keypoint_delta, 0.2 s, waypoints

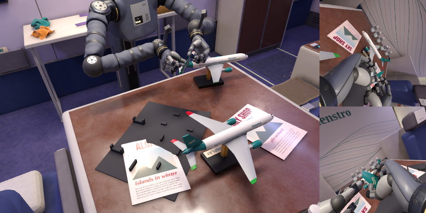R 78 475 853, 81 25 -53, -45 -30 -84, 19, tips 17 22 106, 17 67 107, 7 44 68, -10 41 60, -21 41 54. L 108 454 892, -60 6 -79, -74 -40 54, 15, tips 15 -32 125, 24 -62 126, 6 -62 125, -10 -40 66, -21 -39 60. Base. Camera 1444, -4 62 78, 100 7 0

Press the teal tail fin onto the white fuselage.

R500500500498498496502501504t500501499i500497499m500500500r500500500l500500499 L499500499t500500500i500500500m500500500r500500499l500500500
